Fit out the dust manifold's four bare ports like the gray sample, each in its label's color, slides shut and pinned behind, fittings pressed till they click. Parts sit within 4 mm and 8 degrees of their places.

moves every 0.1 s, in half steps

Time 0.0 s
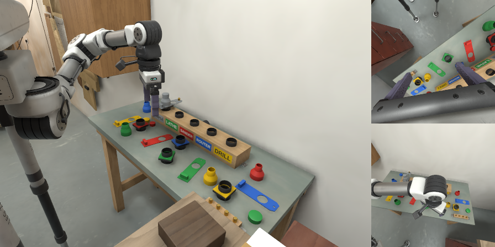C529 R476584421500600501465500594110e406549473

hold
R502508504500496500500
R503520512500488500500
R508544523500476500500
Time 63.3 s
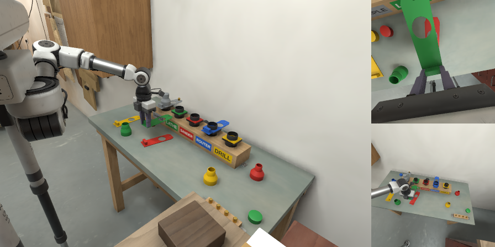C529 R459635481500600500569500428033e372554469

R502506543
R519506531
R520504520
R512502512
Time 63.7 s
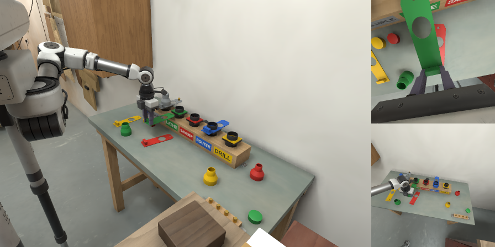C529 R462636487499600501568501427033e375556470

hold
R503500501
hold
hold
R507500506
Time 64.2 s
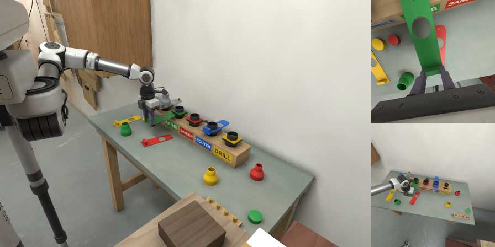C529 R462636487499600501568501427033e376556471

R513500509499500498500
R513502509
R510500507
R505500506502500499500
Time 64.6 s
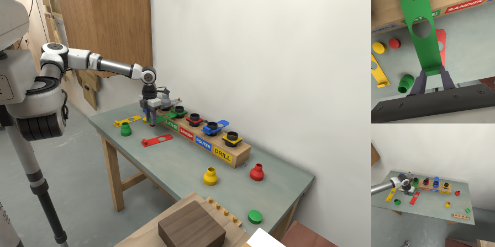C529 R464636489500600500568500427033e378557471

R504500505
R503502503
R503506503
R504508505
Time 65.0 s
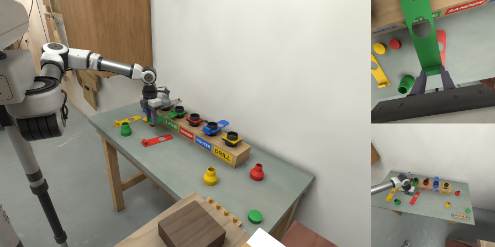C529 R465636489500600501568501427033e378557472

hold
hold
R497502499
hold
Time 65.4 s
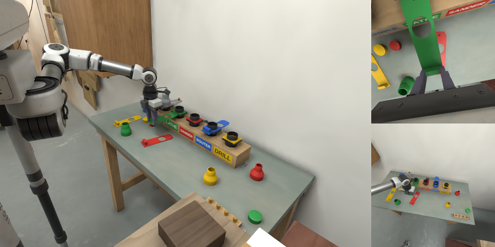C529 R465637490501600502568501427033e378558472

hold
R503498501
R507496506
R518496516
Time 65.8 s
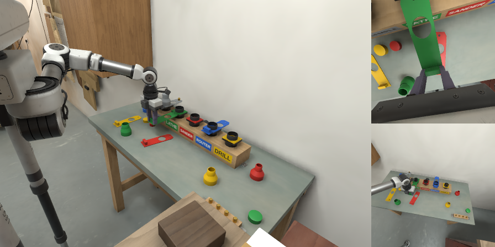C529 R466637490500600501568501427033e379558472

R528498527
R539500537
R547500545
R553500548
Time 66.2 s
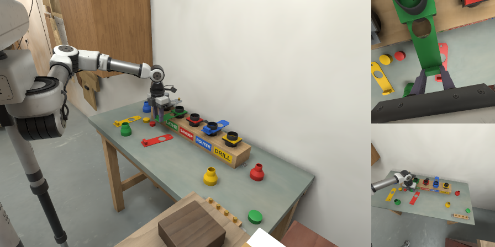C529 R474637498500600501568500427033e388560475

R554500550
R551500549
R549500546
R542500540
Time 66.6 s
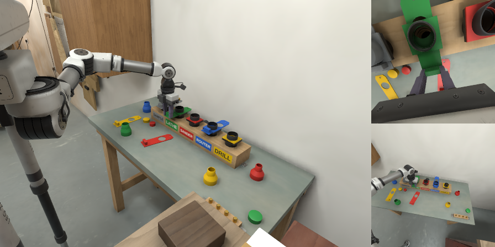C529 R484637508500600501568501427033e401563477

R534500531
R523500522
R515500513
R507500506
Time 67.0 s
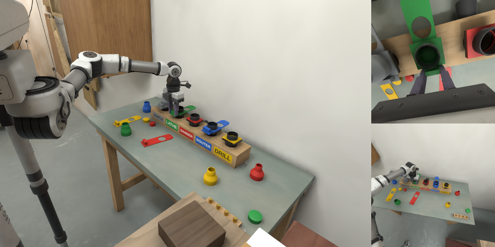C529 R490637513500600501568501427033e407565477

hold
hold
R500500500500500500510
R500500500500500500508
hold
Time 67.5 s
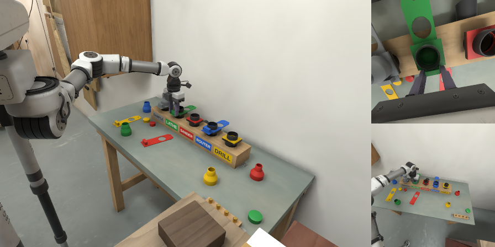C529 R490637513500600501568501427042e408565477

hold
hold
hold
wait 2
R500482500500500500514
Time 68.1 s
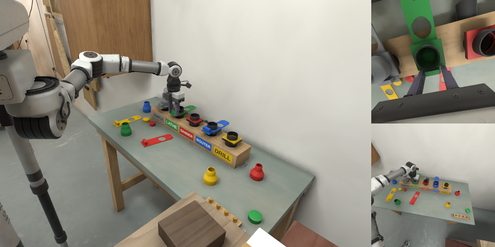C529 R490636513500600501568501427041e408565477

R499466498
R487460486500504500500
R471464469500506500500
R447478445500508500500
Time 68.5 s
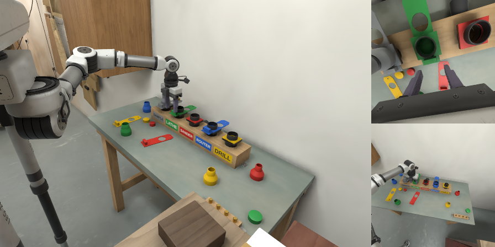C529 R486628509500600501566501425055e403560476

R428494423500512500500
R411512406498514501500
R403524399498516501500
R408540404498516501500e403500474
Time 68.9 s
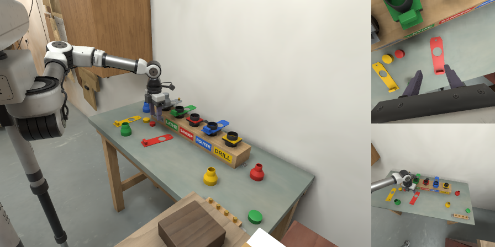C529 R467632489500600502557501418055e382555472

R422552415498512501500e422514478
R444558440498508501500
R466554463498506501500
R485540482
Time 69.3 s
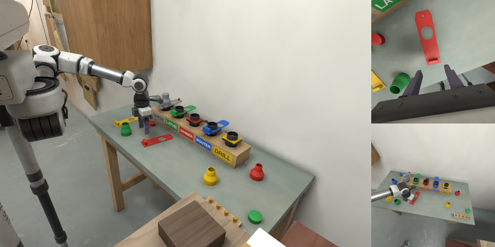C529 R457643478500600501553501415055e370559469

R495524494
R500512500
hold
hold
hold
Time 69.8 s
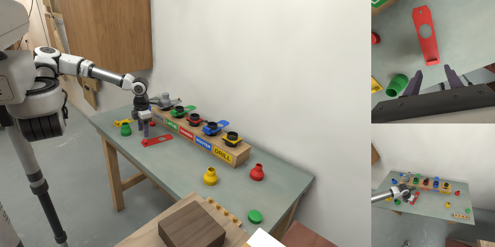C529 R456645478500600501553501415055e370560469

R500506500
R501516502
R501532502
R501544502
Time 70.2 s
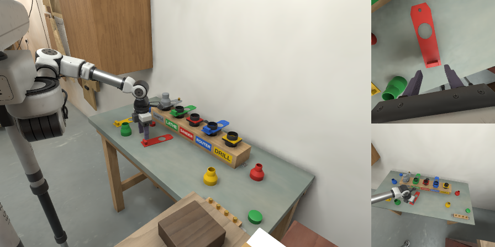C529 R457650478500600501553501415055e371562470

R500552500
R500550500
R500536500
R500522500
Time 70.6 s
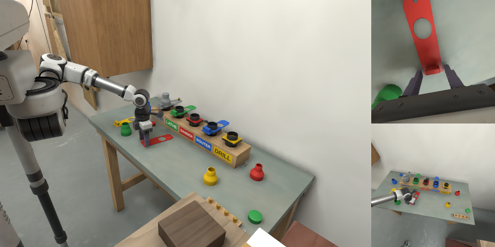C529 R457659478500600501552501415055e372568472

R500510500
hold
R500500500
R500500500500500500466
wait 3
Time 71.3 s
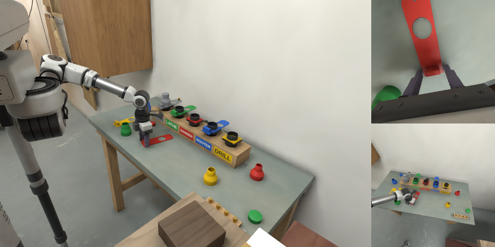C529 R457660478500600501552501415048e372568472

hold
hold
hold
hold
R508490494500498500500
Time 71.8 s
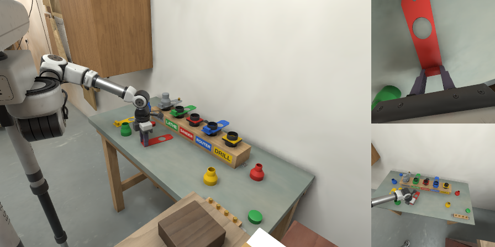C529 R457660478500600501552501415033e372568472

R521476484500494500500
R538456467500490500500
R555440453500484500500
R567430445500482500500
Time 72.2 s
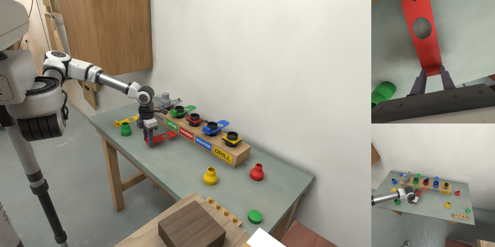C529 R464651471500600501559501419033e378564473

R570428446500480500500
R559436460500484500500
R548448480500490500500
R538468502500494500500
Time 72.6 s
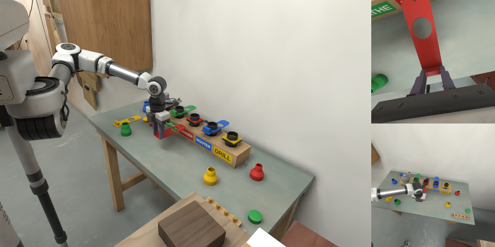C529 R477638463500600501568501426033e390557474

R530486517
R520498520
R512500512
R506500504
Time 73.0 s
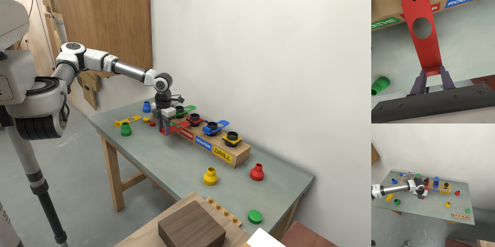C529 R482636466500600501569501427033e394557475

hold
hold
R506500508
R513500514
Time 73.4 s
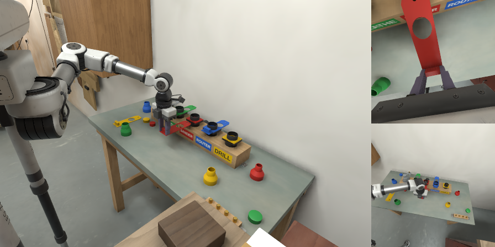C529 R483636467500600501569501427033e395557475

R512500512
R509500509
R507500506
R505502502
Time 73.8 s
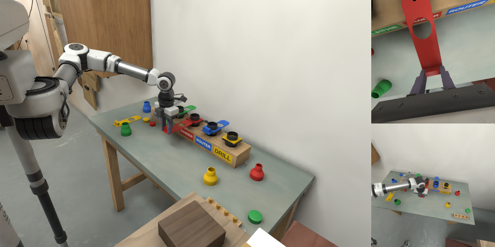C529 R485636469500600501569501427033e397558475

R503504503
R503506503
R504506505
R503504501
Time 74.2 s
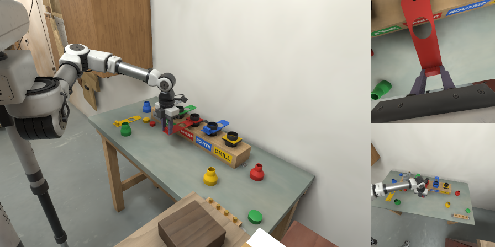C529 R485637469500600502569501427033e397558475

R500502500
hold
R500502500
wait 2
R503498501
R507496506
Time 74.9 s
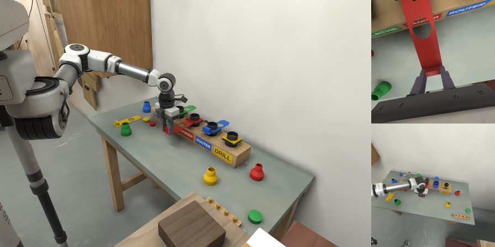C529 R486637469500600502569501427033e397558475

R516496517
R528498527
R539500537
R547500545
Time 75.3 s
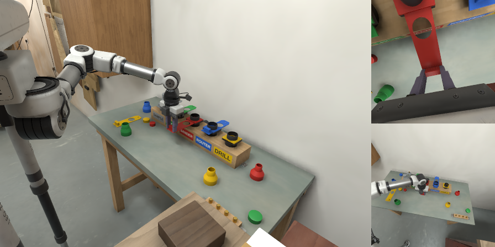C529 R491636475500600501569501427033e403559476

R551500549
R554500550
R553500548
R549500546
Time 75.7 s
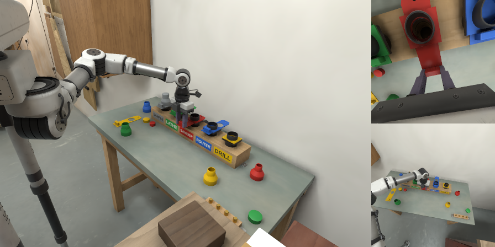C529 R502636485499600501569501427033e414563476

R542500540
R532500532
R523500522
R516500515
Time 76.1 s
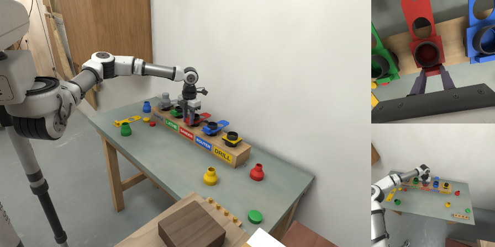C529 R509637492499600501569501427033e421565475

hold
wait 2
R501500502500500500510
R501500502500500500508
hold
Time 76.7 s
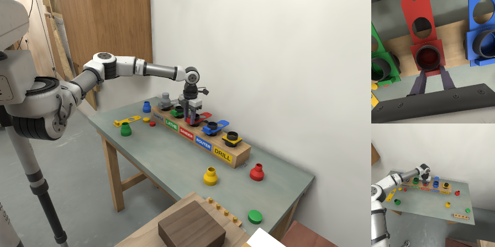C529 R510637493499600501569501427033e423565475

hold
hold
R502500499
hold
hold
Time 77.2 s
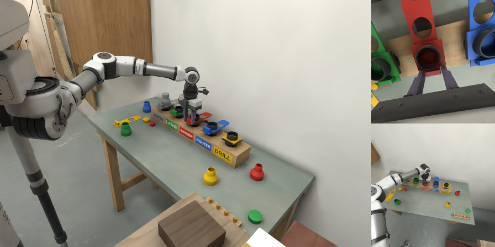C529 R510637493499600501569501427041e422565475

hold
R497484497
R490464492
R482434484
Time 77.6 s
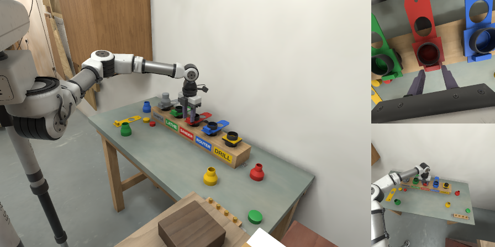C529 R509631492499600501569501427041e421563475

R477410479
R477398484498498501500
R485402487
R493426494
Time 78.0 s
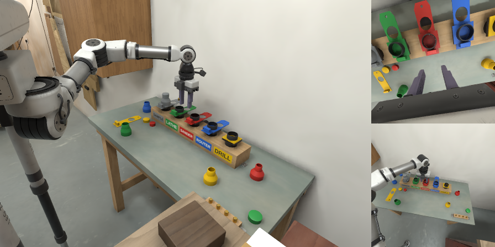C529 R505610488500600501569501428041e416553473

R499454498
R500478500
hold
hold
hold
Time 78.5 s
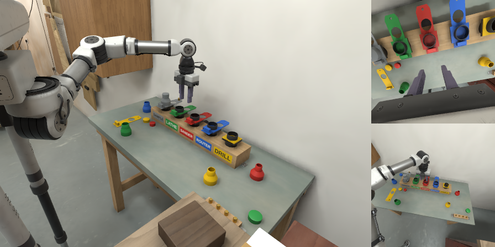C529 R505606488499600500569501428041e416550472

B501500503
B505500513
B510499527
B516499541
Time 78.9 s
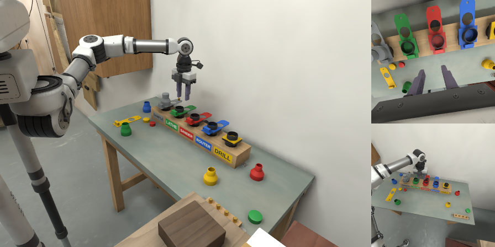C529 R501606497499600500573501432041e414550475

B520499552
B524499561
B526499568
B528499572
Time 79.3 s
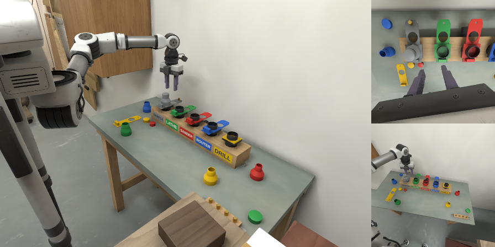C529 R483606527499600500585501447041e403550489

B528500572
B527500569
B524499563
B521499555
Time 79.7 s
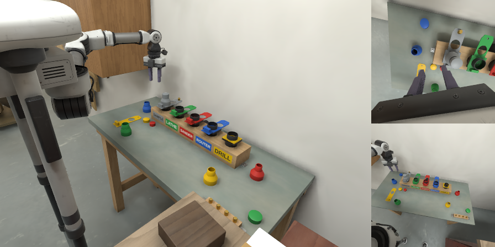C529 R459607556499600500593501465041e388550502

B517499545
B512500532
B506500518
hold
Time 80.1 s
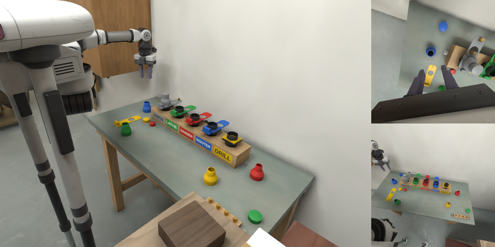C529 R447607566499600500596501472041e379550507

hold
hold
hold
hold
hold
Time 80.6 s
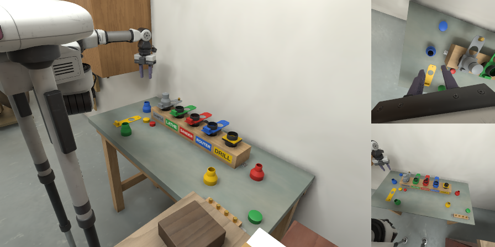C529 R447606565499600500596501472041e379550507

R491508489500504500514
R479520474500508500500
R459536453500516500500
R441550432500524500500
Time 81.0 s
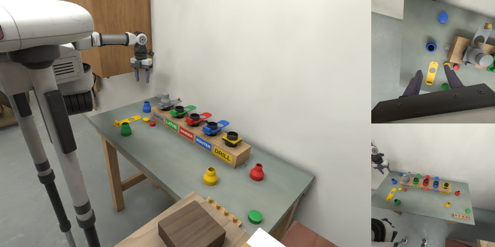C529 R441612558499600500593501464055e372550504

R426560415500528500500
R419566403500532500500
R414568398500534500500
R414568398498534501500
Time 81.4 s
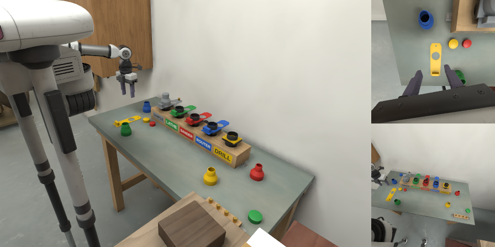C529 R424626537499600501582501443055e351554491

R423568408498532501500
R433568421498528501500
R453562445497520499500
R472556467499512498500
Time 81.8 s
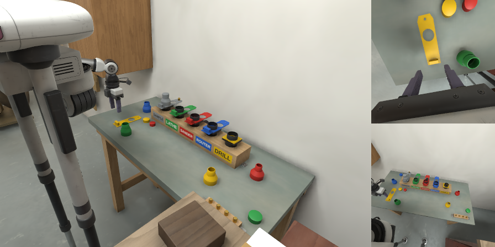C529 R411640523500600501570501429055e337560477

R486542484
R496526495
hold
hold
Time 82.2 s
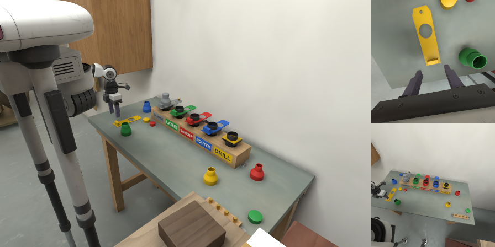C529 R410645521500600501569501428055e335563475

R500500500
hold
R500502500
R501508502
R501516502
R500532500
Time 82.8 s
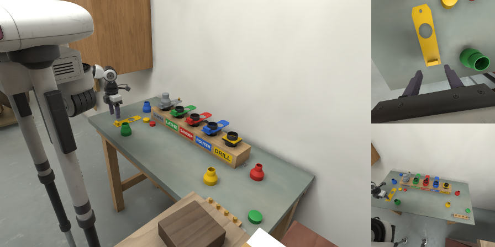C529 R410647522500600501569501428055e336564476

R500544500501500502500
R501550502
R503550501
R502538499
